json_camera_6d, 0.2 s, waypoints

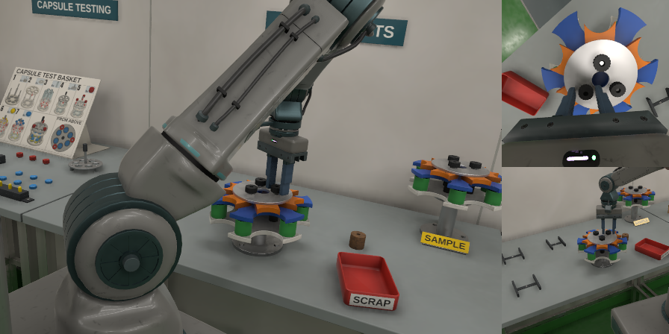R 59 43 951, -9 95 31, -61 -30 73, 36. Base. Camera 476, 8 -95 -30
{"arm": {"position": [0.059, 0.043, 0.951], "rotation": [-0.785, 0.129, -0.606, -0.613, -0.300, 0.731], "gripper": 0.036}, "base": [0.000, 0.000, 0.000]}

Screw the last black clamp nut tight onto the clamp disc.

{"arm": {"position": [0.059, 0.043, 0.951], "rotation": [-0.771, 0.131, -0.623, -0.630, -0.297, 0.718], "gripper": 0.036}, "base": [0.000, 0.000, 0.000]}
